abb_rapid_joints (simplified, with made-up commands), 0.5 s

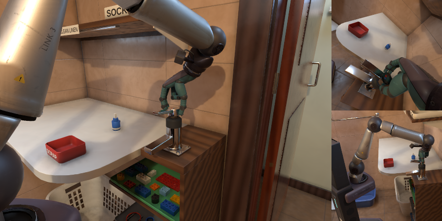R joints 44 30 -5 79 -141 -81 70, 461 -276 141, 0 0 -100, 62 78 0, 39, tips 15 19 125, 24 74 125, 6 74 125, -10 40 66, -21 39 60. Torso joints 567. Base. Camera -158 -273 327, 96 4 -29, 4 -100 -1
MoveAbsJ [44.0,30.2,-5.1,79.3,-140.7,-81.0,69.7], v10, fine, tool0;
g_MoveTo 39.1;
Set_thumb [15.0,19.5,124.5];
Set_index [23.6,73.6,125.3];
Set_middle [6.3,73.6,125.0];
Set_ring [-9.8,39.9,66.0];
Set_little [-21.4,39.3,59.6];
Set_torso [566.5];
Set_base [0.0,0.0,0.0];

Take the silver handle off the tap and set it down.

g_MoveTo 19.3;
Set_thumb [19.1,60.8,109.1];
Set_index [21.6,51.6,119.2];
Set_middle [5.4,52.8,117.8];
Set_ring [-9.8,40.5,61.4];
Set_little [-20.4,39.3,56.3];
Set_base [-0.1,-0.2,0.0];
